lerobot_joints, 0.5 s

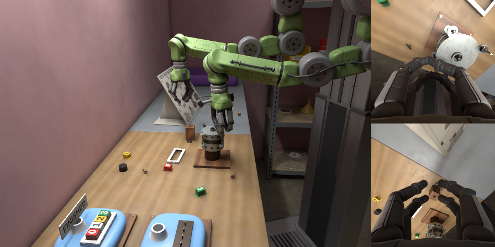R joints 20 -10 81 30 135 126 -74, 503 -352 175, 0 0 -100, -99 -16 0, 20, tips 18 -18 146, 18 18 147, -18 18 146, -18 -18 146. L joints -28 -20 80 40 134 133 -108, 426 3 150, -10 0 -100, 5 -100 0, 0, tips 18 -5 140, 18 -10 144, -18 -4 146, -18 5 145. Torso joints 804. Base. Camera 768 906 563, -20 -91 -37, -97 23 -4
{"right_j1.pos": 20.1, "right_j2.pos": -10.2, "right_j3.pos": 81.5, "right_j4.pos": 29.7, "right_j5.pos": 135.4, "right_j6.pos": 125.9, "right_j7.pos": -73.8, "right_grip.pos": 16, "right_thumb_x.pos": 18.1, "right_thumb_y.pos": -18.3, "right_thumb_z.pos": 146.3, "right_index_x.pos": 18.4, "right_index_y.pos": 17.6, "right_index_z.pos": 146.6, "right_middle_x.pos": -18.4, "right_middle_y.pos": 17.9, "right_middle_z.pos": 146.2, "right_ring_x.pos": -18.4, "right_ring_y.pos": -17.8, "right_ring_z.pos": 146.2, "left_j1.pos": -27.9, "left_j2.pos": -19.5, "left_j3.pos": 80.3, "left_j4.pos": 39.8, "left_j5.pos": 133.7, "left_j6.pos": 133.3, "left_j7.pos": -107.7, "left_grip.pos": 0, "left_thumb_x.pos": 18.4, "left_thumb_y.pos": -4.9, "left_thumb_z.pos": 140.3, "left_index_x.pos": 18.4, "left_index_y.pos": -10.2, "left_index_z.pos": 144.5, "left_middle_x.pos": -18.4, "left_middle_y.pos": -3.7, "left_middle_z.pos": 145.5, "left_ring_x.pos": -18.4, "left_ring_y.pos": 4.6, "left_ring_z.pos": 145.0, "t1.pos": 804.0, "forward.pos": 0.0, "left.pos": 0.0, "turn_left.pos": 0.0}

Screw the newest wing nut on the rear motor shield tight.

{"right_j1.pos": 20.2, "right_j2.pos": -10.4, "right_j3.pos": 81.7, "right_j4.pos": 29.8, "right_j5.pos": 135.4, "right_j6.pos": 126.0, "right_j7.pos": -74.0, "right_grip.pos": 16, "right_thumb_x.pos": 18.1, "right_thumb_y.pos": -18.4, "right_thumb_z.pos": 146.3, "right_index_x.pos": 18.4, "right_index_y.pos": 17.7, "right_index_z.pos": 146.6, "right_middle_x.pos": -18.4, "right_middle_y.pos": 18.2, "right_middle_z.pos": 146.3, "right_ring_x.pos": -18.4, "right_ring_y.pos": -18.1, "right_ring_z.pos": 146.3, "left_j1.pos": -28.1, "left_j2.pos": -19.8, "left_j3.pos": 80.5, "left_j4.pos": 39.7, "left_j5.pos": 133.7, "left_j6.pos": 133.6, "left_j7.pos": -108.0, "left_grip.pos": 0, "left_thumb_x.pos": 18.1, "left_thumb_y.pos": -24.3, "left_thumb_z.pos": 124.8, "left_index_x.pos": 18.4, "left_index_y.pos": 32.9, "left_index_z.pos": 111.0, "left_middle_x.pos": -18.4, "left_middle_y.pos": 38.3, "left_middle_z.pos": 107.5, "left_ring_x.pos": -18.4, "left_ring_y.pos": -35.4, "left_ring_z.pos": 109.0, "t1.pos": 803.8, "forward.pos": -0.1, "left.pos": 0.0, "turn_left.pos": 0.0}
